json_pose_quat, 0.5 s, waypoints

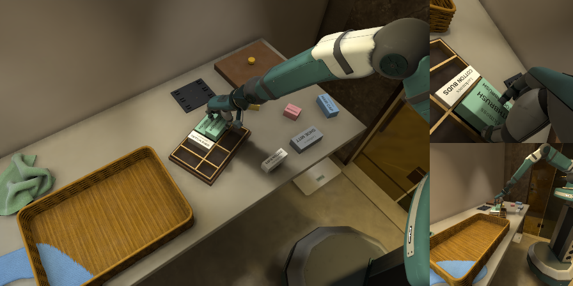R 712 -67 895, -1 -2 -100, 100 -9 -1, 26, tips 16 18 125, 15 73 125, 6 44 67. Base. Camera 433 478 1704, 26 -48 -84, -88 -48 0
{"arm": {"position": [0.712, -0.067, 0.895], "rotation": [0.005, 0.740, 0.673, -0.010], "gripper": 0.026, "thumb": [0.016, 0.018, 0.125], "index": [0.015, 0.073, 0.125], "middle": [0.006, 0.044, 0.067]}, "base": [0.000, 0.000, 0.000]}

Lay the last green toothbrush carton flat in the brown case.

{"arm": {"position": [0.714, -0.068, 0.880], "rotation": [0.005, 0.740, 0.672, -0.011], "gripper": 0.011, "thumb": [0.015, 0.023, 0.123], "index": [0.015, 0.068, 0.124]}}
